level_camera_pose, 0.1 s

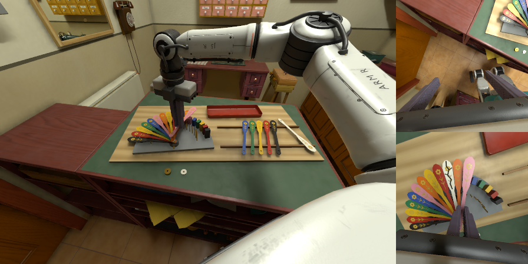R -72 340 399, 0 100 0, 91 0 -42, 8. L -408 140 78, 0 100 0, 91 0 41, 128. Base. Head -24 44. Camera 431, 0 69 72, 100 0 0
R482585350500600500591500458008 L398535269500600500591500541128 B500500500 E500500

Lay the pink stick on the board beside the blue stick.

R485581349500600500591500458000 E501500
